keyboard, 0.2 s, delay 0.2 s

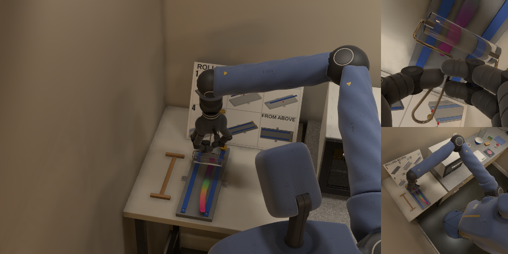R 75 1437 1649, 3 98 19, -98 6 -18, 0, tips 0 -12 159, 15 6 159, -15 11 161. Base. Camera 1527, 0 63 78, 100 0 0

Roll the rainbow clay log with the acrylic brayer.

> a9 s47
